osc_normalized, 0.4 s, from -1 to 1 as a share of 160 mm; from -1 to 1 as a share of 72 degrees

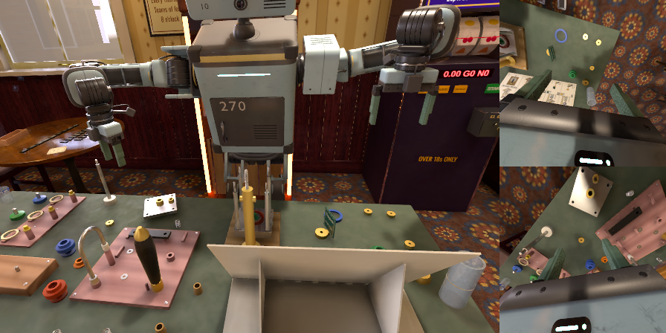R 350 -393 990, 0 0 -100, 50 87 0, 70. L 347 419 1113, 1 0 -100, 0 100 0, 110. Base. Camera 1042 137 1346, -87 -13 -47, -12 99 -5

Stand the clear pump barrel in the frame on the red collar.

[-0.015, -0.143, 0.024, -0.002, 0.000, -0.024, -0.28, 0.000, 0.000, 0.000, 0.000, 0.000, 0.000, -1.00, 0.000, 0.000, 0.000]
